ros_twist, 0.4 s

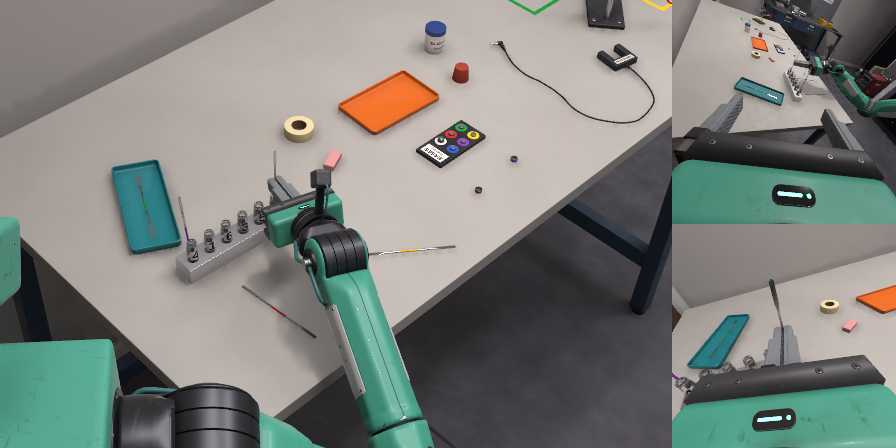R 676 -349 98, 92 35 -19, 36 -93 3, 2. L 606 130 226, 26 -93 -27, -93 -31 17, 110. Camera -580 -295 1275, 70 -8 -71, -8 -100 3

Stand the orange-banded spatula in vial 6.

right_twist: {linear: {x: 0.006, y: 0.001, z: 0.133}, angular: {x: 0.02, y: 0.13, z: 0.00}}
right_gripper: {position: 0.000}
left_twist: {linear: {x: 0.000, y: 0.000, z: 0.000}, angular: {x: 0.00, y: 0.00, z: 0.00}}
left_gripper: {position: 0.110}
